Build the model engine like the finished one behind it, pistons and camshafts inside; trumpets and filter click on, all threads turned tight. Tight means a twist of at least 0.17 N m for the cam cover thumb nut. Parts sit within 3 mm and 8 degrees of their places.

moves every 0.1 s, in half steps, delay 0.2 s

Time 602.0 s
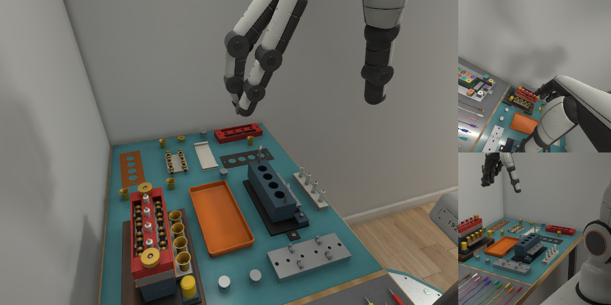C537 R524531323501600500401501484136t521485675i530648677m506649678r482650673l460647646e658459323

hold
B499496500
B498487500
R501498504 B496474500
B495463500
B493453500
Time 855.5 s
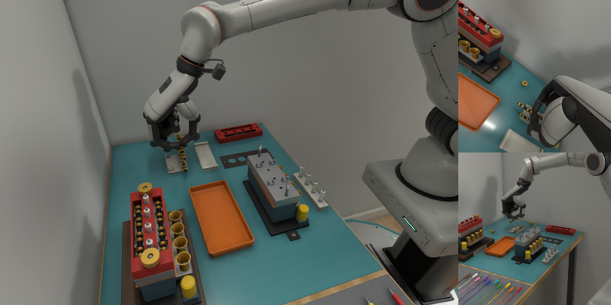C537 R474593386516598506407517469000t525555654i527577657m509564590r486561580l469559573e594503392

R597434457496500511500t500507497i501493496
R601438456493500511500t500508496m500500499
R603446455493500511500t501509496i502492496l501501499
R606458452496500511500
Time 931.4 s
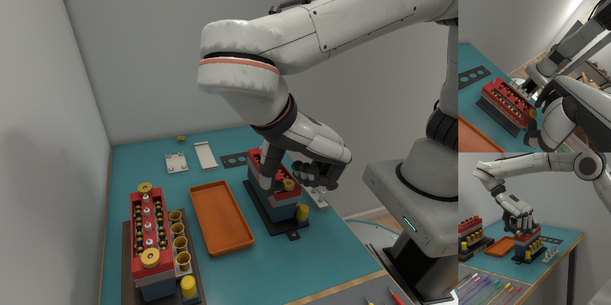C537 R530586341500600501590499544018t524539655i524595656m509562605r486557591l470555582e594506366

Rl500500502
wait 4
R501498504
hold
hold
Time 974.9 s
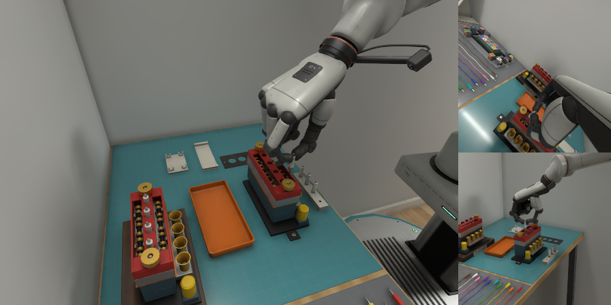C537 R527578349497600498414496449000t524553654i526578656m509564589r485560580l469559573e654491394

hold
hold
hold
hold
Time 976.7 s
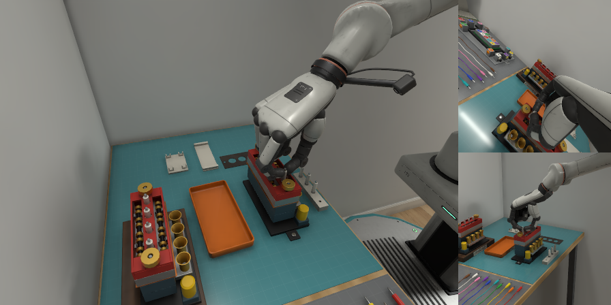C537 R526585348496600497414495450000t524553654i526578656m509564589r485560580l469559573e651491393

R501510502
R501498502
hold
hold
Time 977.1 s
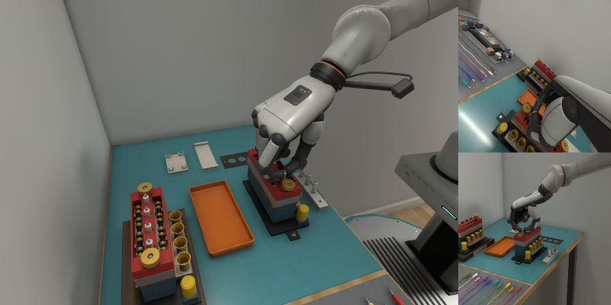C537 R526586348495600497414495450000t524553653i526577656m509564589r485560580l469559573e651491393

hold
hold
hold
R503500500t503517492i503484491m500500501
R503504500t505526486i505476485
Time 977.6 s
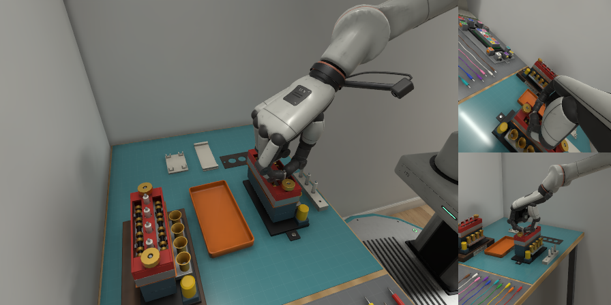C537 R526586348496600497414495450000t524553654i526577656m509564589r485560580l469559573e651491393

R503508500t505527485i504475483
R503512500t506527484i502474482m500500499
R501514502
R501518502i505474483r500501499
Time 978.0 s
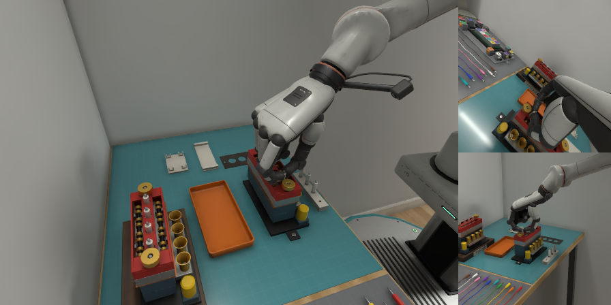C537 R526587348495600497414495450000t523554654i527577656m509564590r485560580l469559573e651491393

R503520503
R503522503
R501526502
R503530500
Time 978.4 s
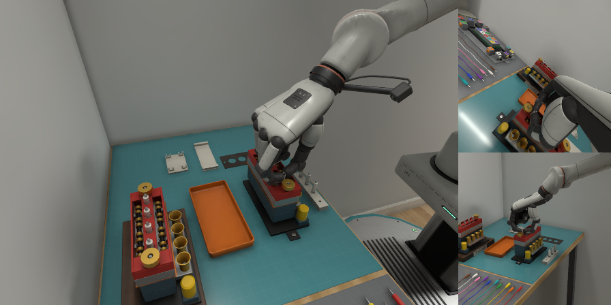C537 R526588348495600497414494450000t523554653i526577656m509564589r486561580l469559572e651491393

R503530500
R503532500500500497500
R504536499
R500500500500500500500
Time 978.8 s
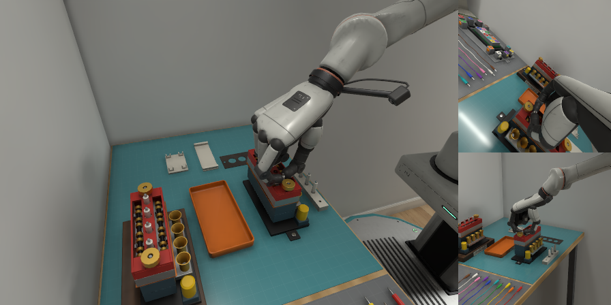C537 R526589349495600497414494450000t524553653i526577655m509564589r486561579l469559572e650492393

R502500499
R502502499500500500500
hold
hold
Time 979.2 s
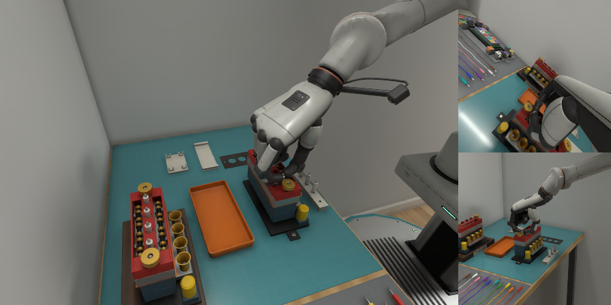C537 R526589348495600497414494450000t524553654i526577656m509564589r486561579l469559572e650492393

hold
R503502500
R504500499502500499500
R504498499
R503496500
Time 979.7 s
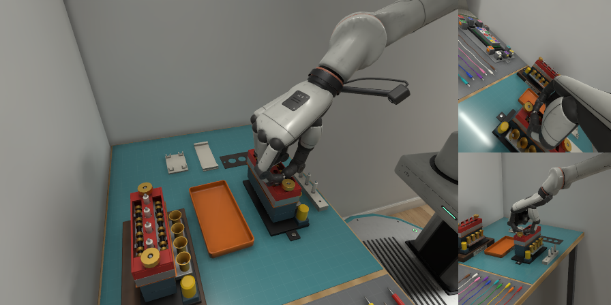C537 R526589348495600497414495450000t524553654i526577656m509564589r486561579l469559572e650492393

hold
hold
Rt503515493i503486492
Rt500501500i500499500
Rt500499500i499501500
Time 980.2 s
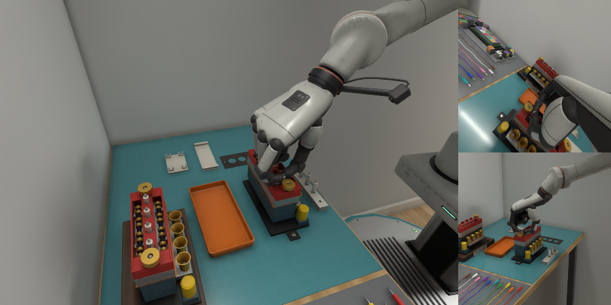C537 R526589348496600498413495450000t524553654i527577656m509564589r486561579l469559572e650492393

Rt500498500i498501500
Rt501498499i499501499
Rt501498499i499502499
Rt500497499i499503499
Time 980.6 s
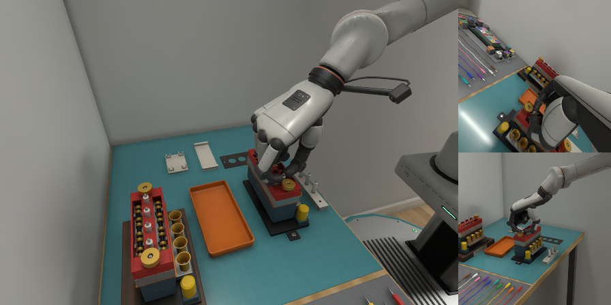C537 R526588348496600498414495450000t523551655i527579657m509564589r486561579l469559572e650492393

Rt500498500
Rt500500501i499503501m500499505r500499502l500499502
Rt501501501i500502501m500498510r500497509l500499505
Rm500497511r500499507l502496506
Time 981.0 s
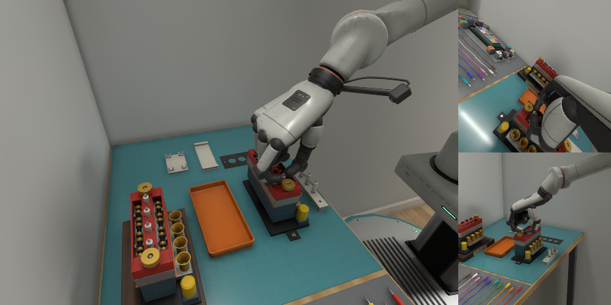C537 R526588348496600498413495450004t523548654i526582656m509564589r486561580l469559572e650492393

Rm500497506r500499503l501498507
R503494500m500499504r500500503l500500504
R503484500m499500503l500501504
R501476502r500500503
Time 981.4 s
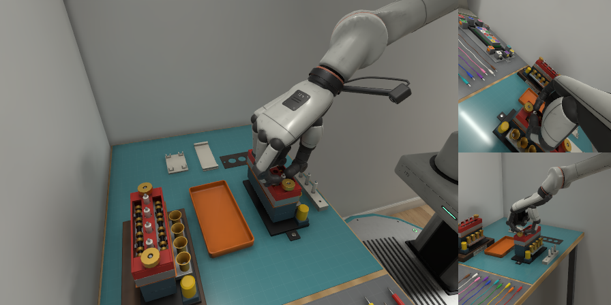C537 R526588348496600498413495450001t524549655i526584657m509560601r486559587l469556580e650491393

R501474502m500501502r500500503
R500474500m500501502r500500503l501499501
R502474499m500501502r500499502l501499501
R503480500m500501502r500499502
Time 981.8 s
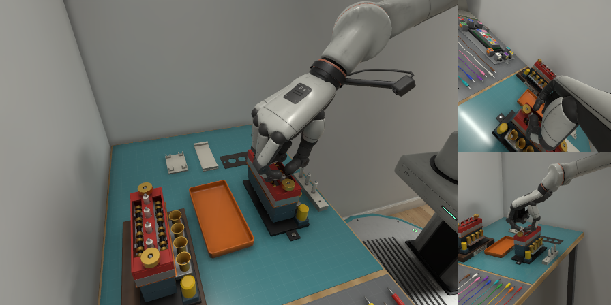C537 R526584348496600498413495450002t524549655i526584657m509560604r486558591l469557583e652491393

Rm500501501
hold
R501498502
hold
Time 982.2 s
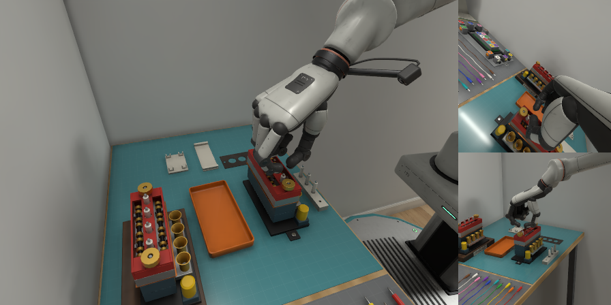C537 R526581348496600498414495450002t524549655i526584657m509562605r486557593l470556584e652491393

R501498502
Rt500503500i500497500
Rt500505500i500495500
Ri500495500
Rt500504500i500495500
Rt500503500i501495500
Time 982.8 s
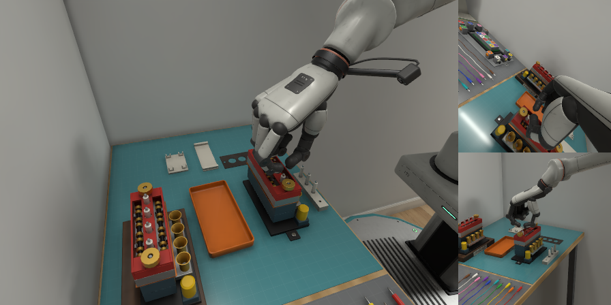C537 R526581348496600498413495450000t524553655i526580657m509562605r486557593l470556584e652491393

Rt500503500i501495500
Rt500504500
R501504502t500500499i500498499
R501508502t501504498i501494497m500500498r500500498l500500499
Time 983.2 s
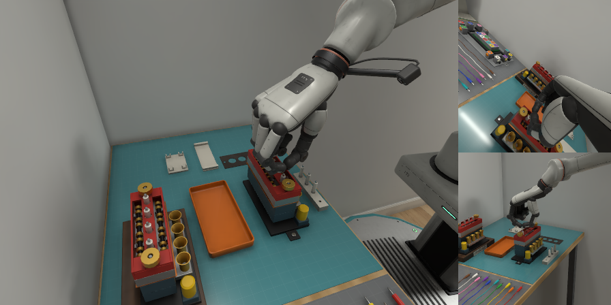C537 R526581348496600498413495450000t524556655i527575658m509561605r486557593l470556584e652491393

R501510502t500502499i500496498m500499495r500500496l501500496
R501508502r500500496
R503510500m500500496r500500496l501501496
R503510500m500501497r500501497
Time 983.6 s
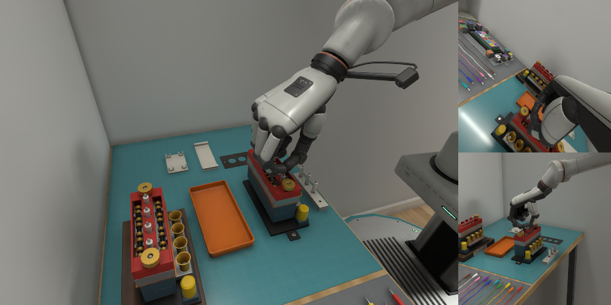C537 R526583348496600498413495450000t524557655i527574657m509561602r486557590l470556582e652491393

R501510502i500498499m500501497r499501497l500501498
R503512503
R503514503t500501500
R501518502t501504499i502495497
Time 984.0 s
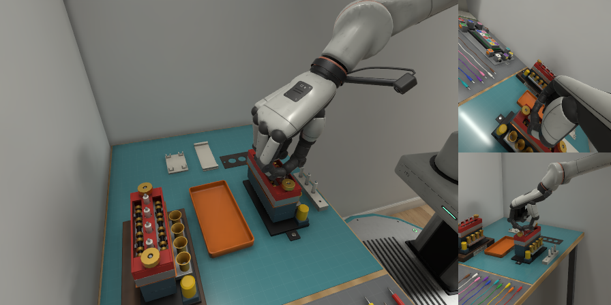C537 R526584348496600498413495450000t524557654i526574657m509562598r486558587l470557578e651491393

R501522502t501508497i502491495m500501497r500501498l500500498
R503526500i502491495m500500496r500501497l500501497
R503530500t501508498i501490495m500500496r500501496l501501497
R503534500t501509498i501490495m500501496r500501497l501501497
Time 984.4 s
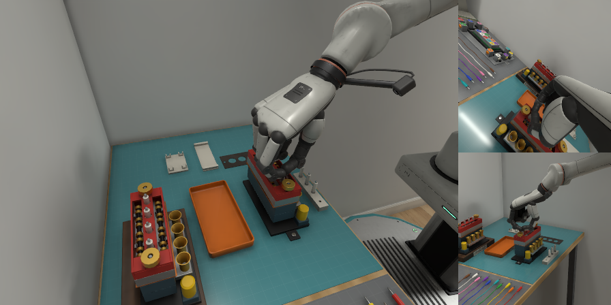C537 R526585348495600497413494450000t524558652i527574656m509563596r486558585l469557577e651491393

R503538500r500501497l500501498
R504542502i502489495m500501497r500502498l500501498
R504548502r500502498
R503552500
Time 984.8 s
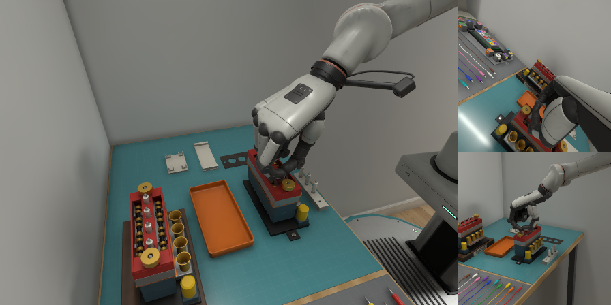C537 R526585348494600497414494450000t524559651i527574656m509564591r486559581l469559573e651491393

R497502500500500500500
hold
Rt502509497
hold
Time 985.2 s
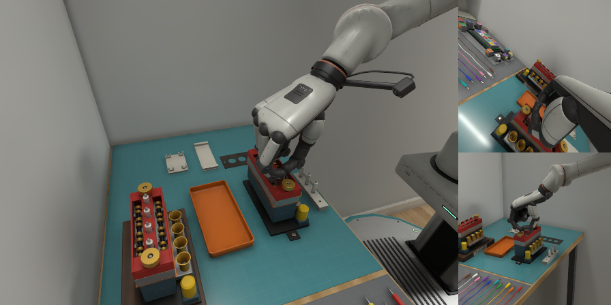C537 R525584348494600497414493450000t524559653i527572656m509564589r486561580l469559572e651491393

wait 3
Rt502507498i502493496m500501498r499501498l500501499
Rt501502499i500497498m500501496r499501497l500501497
R501506502t501499501i500500499m500500499r500501499l500500499
R501502502t501498501i500500499m500499504r500499503l501498503
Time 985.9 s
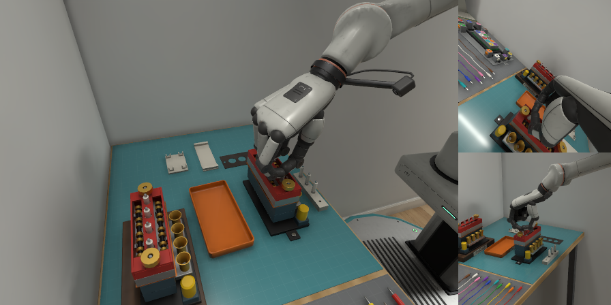C537 R525585348494600497414493450000t524558653i528573656m509564588r486561579l468560572e651491393

R501496502t501500501i501498499m500498507r500498506l501498505
Rt501504498i501494496m500499506
Rt501506497m500500499r500501499l500501500
R503498500t501501500i500499499m500501496r500501496l500501497
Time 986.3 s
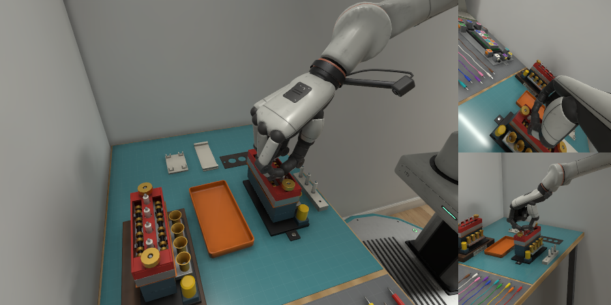C537 R525584348494600497414493450000t524557653i528574656m509563592r486560582l469558574e651491393

Rt501498501i500501500m500501497r500501497l501501498
Rm500500502r500499501l501499501
Rm500499504r500499504l501499503
Rt500501499i500498499m500499505r500498505l501498504
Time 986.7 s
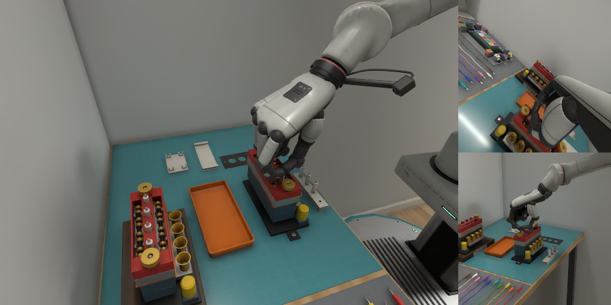C537 R525584348494600497413493450000t524556653i527575656m509564590r486561580l469559573e651491393

R503498503r500499503l501499503
Rt500502500
Ri500498499m500500498r500501497l500501498
R503498500t500500501i500499500r500501497
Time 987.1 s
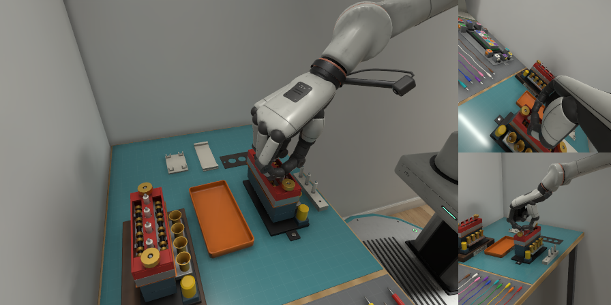C537 R525584348494600497414493450000t524556652i527574656m509563595r486559585l469557577e652491393

Rm499500500r500500499l501500500
R501494502m500500502r500499502
R501486502i500499500l501499502
R501484502m500500502
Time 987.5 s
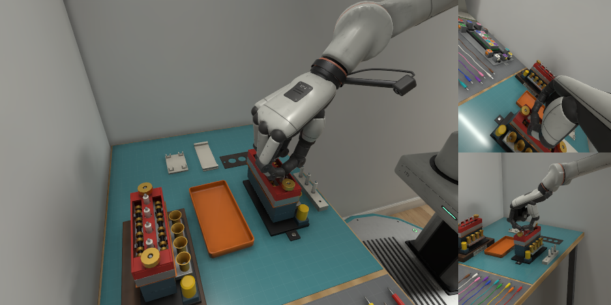C537 R526584348494600497414493450000t524556653i527575656m509563594r486559584l470557576e652491393

Rt500501500r499500501
Rt501505498i501495497l500500501
Rt502509496i502491495m500500499r500500499l500501499
Rm500500496r500501496l501501497
R501502502t500502499i500498499l501501497
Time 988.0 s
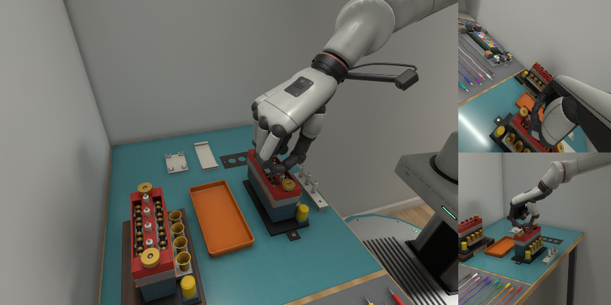C537 R525582348494600497413493450000t524557653i527574656m509562596r485559585l469557577e652491393

R501506502t500499500i499501500m500500496r500501496l500501497
R503510500t500498500m500501499r500501499l500501500
R504510502t500499500m500500502r500500502l501500502
R501508502m500500504r500499503l501499503
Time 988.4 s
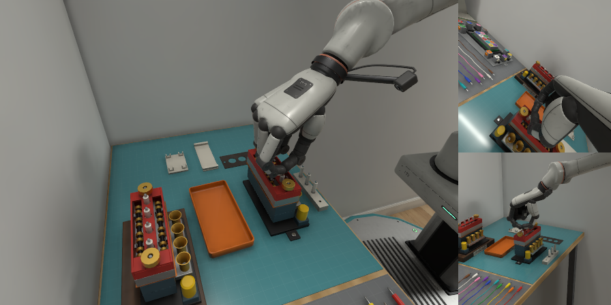C537 R525583348494600497413493450000t524556653i527575656m509563591r486560581l469558573e652491393

R501508502t501504499i501496498r500499503l501499503
R501512502t501508497i501492496m500500501r500500501l500500501
R501516502t502509497i502491495m500500497r500501498l500501498
R501520502t501508497m500500496r500501496l500501497
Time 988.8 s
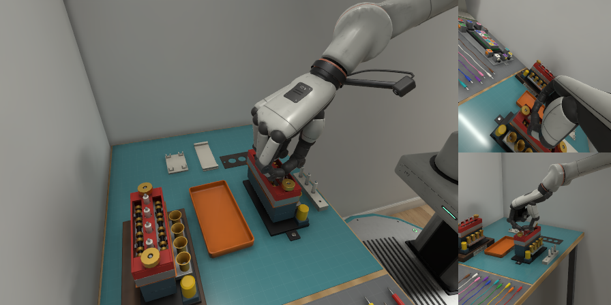C537 R526585348494600497414493450000t524557652i528574656m509563595r486559585l470557577e652491393

R501524502m500501496l500501497
R503528500r499501497
R503532500t501508499i499491496m500501498
R503536500l501500499
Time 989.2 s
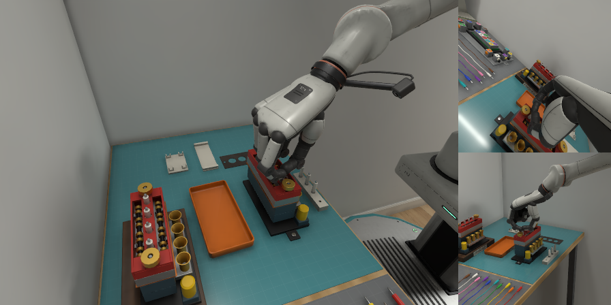C537 R525585348493600496414492450000t525558650i530573655m509563591r486560581l469559574e651491393

R503540500t501509499
R501546502
R501550502
R497502500500500500500i501490496
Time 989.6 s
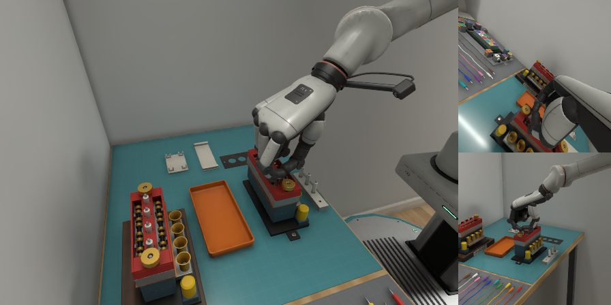C537 R526585348493600496414492450000t524558650i528574654m509564589r485561580l469559572e651491393

R500500500500500497500t502509500
R500506500t502509498
hold
hold
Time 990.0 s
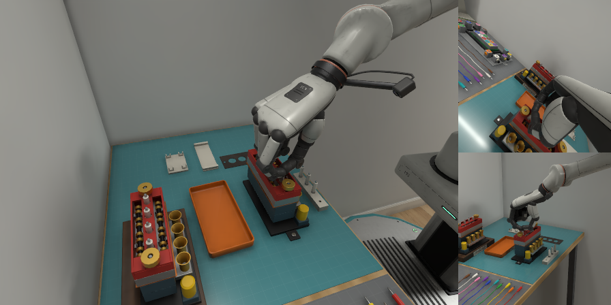C537 R525585348493600496413492451000t524559652i528572655m509564589r485561580l469559572e652491393

hold
R503514500502500499500i501490495
R504520502t502507498i501493496m500501498r500502498l500501499
Rt502502500i500497499m500501496r500501497l499501497
R501520502t502504499i501495497m500500499r500501499l500501499
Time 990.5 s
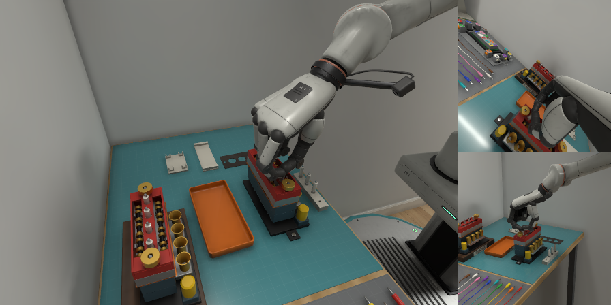C537 R525585348493600496413493451000t523559652i528573656m509564589r485561580l469559572e652491393

Rt502507497i501492495m500499502r500500501l501500501
Rt502507498
R503510500t502506498
R503504500i500493496
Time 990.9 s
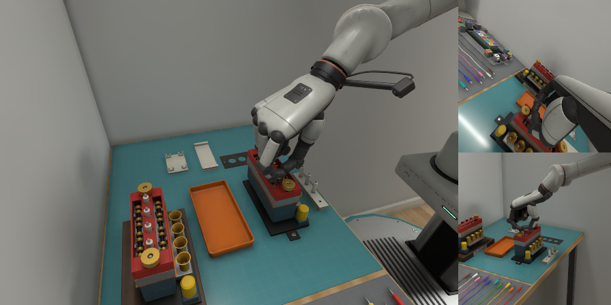C537 R525585348494600496413493451000t524559651i529574655m509564588r486562579l468560571e651491393

hold
Rt501503499i500495497m500501498r500501499l500500499
Rt501498501i499500500m500501496r500501497l499501497
Rt500496502i499503501m500500499r500500499l500500499
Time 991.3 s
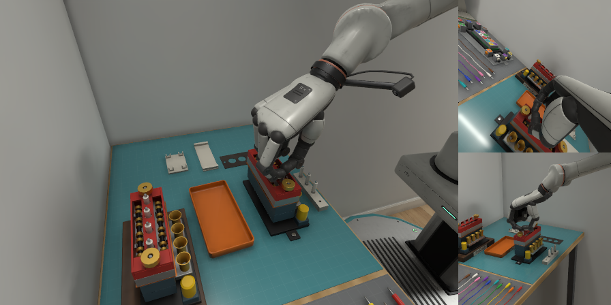C537 R525585348494600497413493451000t524558651i529574655m509564588r486562579l468560572e651491393

R501502502t500496502m500499504r500498503l501498503
R501496502t500498502i501500500m500498508r500497506l502497506
R503490500t501504499i501494497
R503490500t502508497i502490495m500500501r500500501l501500501
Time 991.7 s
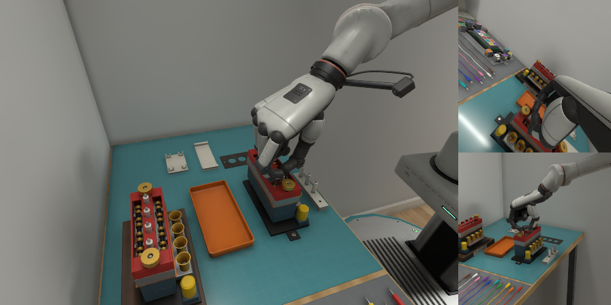C537 R525585348494600497413493451000t524556651i528576656m509563591r486560581l468558573e651491393

R501492502m500501498r500501498l501501499
Rt501503500i500497499m500501496r500501496l500501497
Rt500498502i497502502m500501496l500501497
Rt500497501i498503501m500500499r500501499l500501499
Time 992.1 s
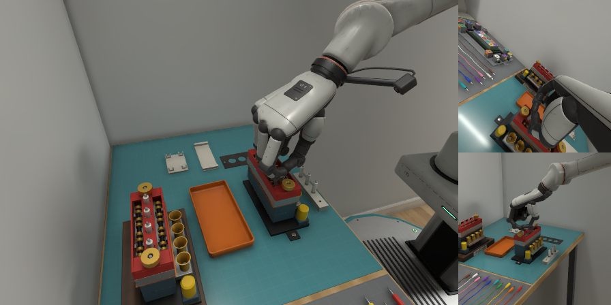C537 R525584348494600497413493451000t524558652i530573655m509564591r486560581l469558574e652491393

R503504500m500499503r500500503l501499502
R503508500t500501500i500499499m500498506r500499505l501499504
R501510502t501506498i501493497
R503510503t501510496i501490495m500501500r499500500l501500500
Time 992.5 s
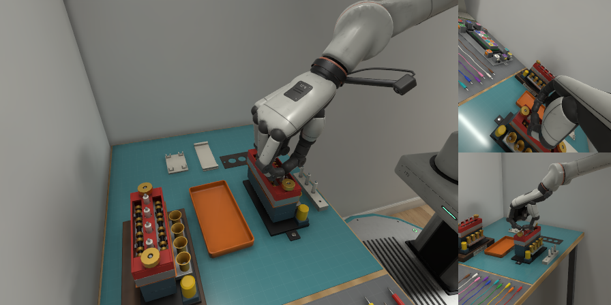C537 R526585348494600497413493451000t524556652i528576656m509563593r486560583l469558574e652491393

R503514503t501508497m500501497r499501497l500501498
R501518502t501505499i500494497m500500496r500501496l500501497
R501522502i500495498m500501496r500501496l500501497
R501526502t501508498i500492496
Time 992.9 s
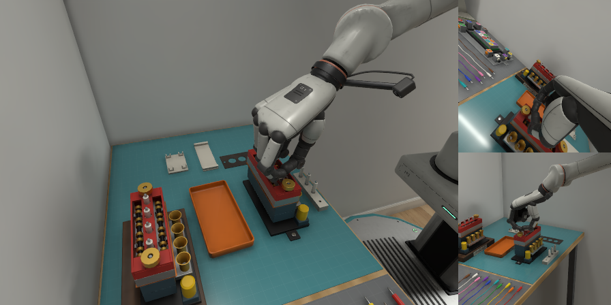C537 R526585348493600496413493451000t524558651i529573655m509563591r486561581l469559573e652491393

R501532502
R501536502i500491496
R501540502
R501544502t502509499
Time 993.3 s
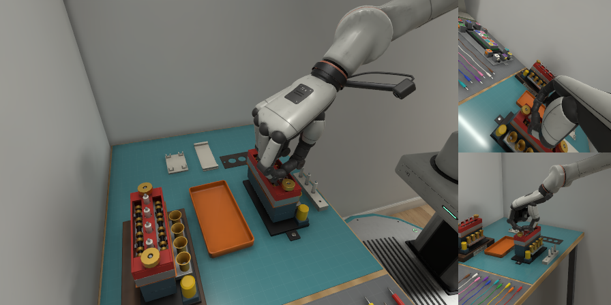C537 R526585348493600496413492451000t524558650i529573654m509564589r486561579l469559572e652491393

R501550502
R501554502i500490497
R498502501500500497500l501500501
Rt502509501
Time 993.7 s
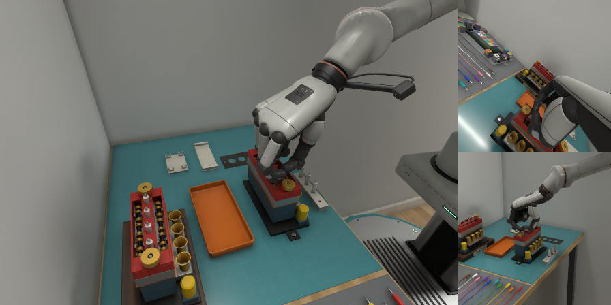C537 R526586348492600496413491451000t524558649i528574654m509564589r486561579l469559572e651491393

Rt502509498
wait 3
R503516500502498499500
R503520500t502504499i502495497m500501497r500502497l500501498
Rt501499501i501500500r500501497
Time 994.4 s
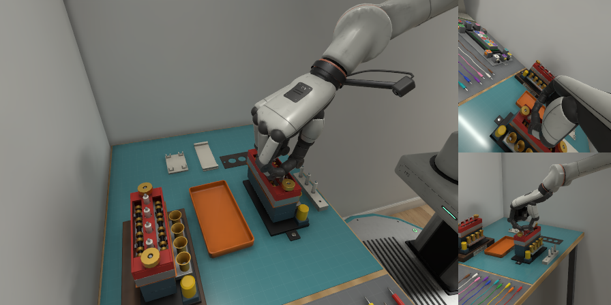C537 R525585348493600496413492451000t523558652i527573656m509564589r486561579l469559572e652491393

R501520502502500499500t502502500i501497498m500499502r500500501l500500501
Rt502505498i501493495m500498504r500499503l501499503
R503516500t502506498i501492495m500499503
R503510500l501500501
